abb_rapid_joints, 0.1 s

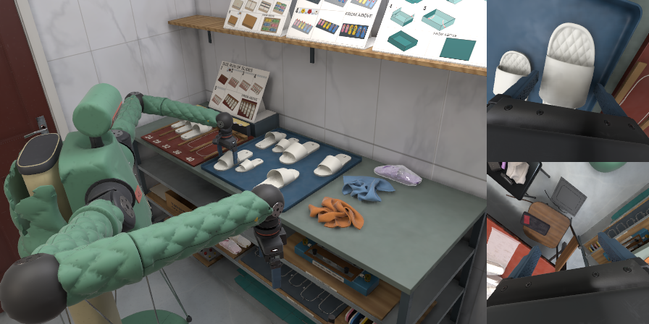R joints 22 115 -16 125 113 -83 26, 491 -553 275, 0 0 -100, 0 100 0, 110. L joints 85 85 -93 122 -95 83 -113, 572 506 38, -1 0 -100, -49 87 1, 107. Torso joints 591. Base. Camera 296 -1325 1043, 17 86 -49, 97 -23 -8
T_ROB_R: MoveAbsJ [21.8,114.6,-16.3,125.4,112.8,-82.5,25.8], vmax, fine, tool0;
T_ROB_R: g_MoveTo 110.0;
T_ROB_L: MoveAbsJ [84.6,85.0,-92.9,122.3,-94.9,83.4,-113.3], vmax, fine, tool0;
T_ROB_L: g_MoveTo 106.7;
Set_torso [590.9];
Set_base [0.0,0.0,0.0];

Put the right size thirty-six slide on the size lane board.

T_ROB_L: MoveAbsJ [83.9,85.0,-93.1,122.2,-95.6,82.5,-113.3], vmax, fine, tool0;
